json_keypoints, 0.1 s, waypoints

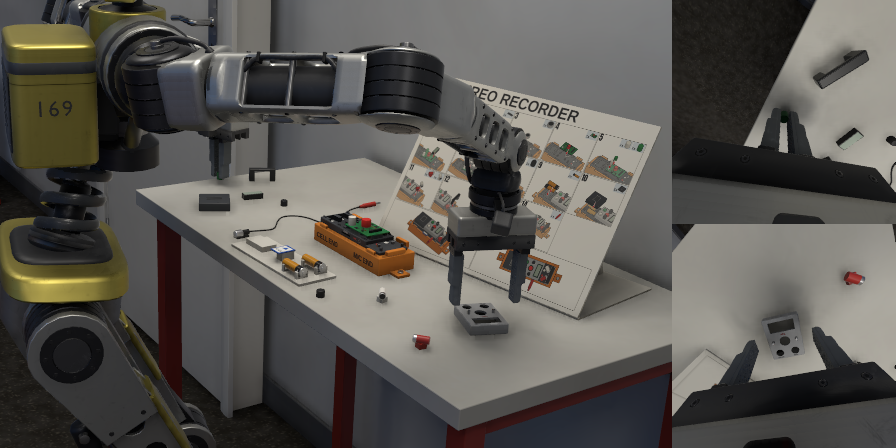R 482 -264 51, 0 0 -100, -99 13 0, 76. L 284 474 24, 0 1 -100, 49 -87 -1, 11. Base. Camera -181 -1461 615, 32 89 -33, 94 -33 4
{"right": {"points": [481.9, -264.7, 171.1, 529.5, -270.6, 51.0, 434.2, -258.4, 51.1]}, "left": {"points": [283.7, 472.9, 144.4, 291.2, 460.0, 24.3, 275.9, 487.1, 24.5]}, "base": [0.0, 0.0, 0.000]}

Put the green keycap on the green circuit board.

{"right": {"points": [481.6, -264.5, 170.7, 529.3, -270.0, 50.7, 434.0, -258.6, 50.7]}, "left": {"points": [290.2, 454.7, 175.9, 296.4, 444.0, 55.9, 283.7, 466.6, 56.0]}, "base": [0.3, -0.1, -0.001]}
